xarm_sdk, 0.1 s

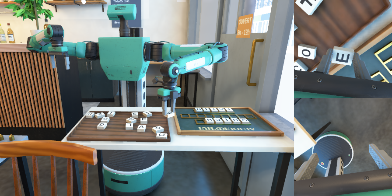R 387 -300 254, 0 0 -100, -18 -98 0, 110. L 506 394 71, 1 0 -100, -78 63 -1, 43. Base. Camera 1423 529 429, -92 -25 -30, -26 97 -1
right.set_servo_cartesian([387.0, -299.6, 254.5, -179.9, 0.0, -10.6])
right.set_gripper_position(850)
left.set_servo_cartesian([506.0, 393.6, 71.2, -179.6, 0.2, -129.2])
left.set_gripper_position(332)
base.move(0.0, 0.0, 0.0)

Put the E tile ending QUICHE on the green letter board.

right.set_servo_cartesian([386.9, -299.6, 254.5, -179.8, 0.0, -10.6])
left.set_servo_cartesian([496.8, 431.4, 73.3, -179.7, 0.2, -116.7])
left.set_gripper_position(263)
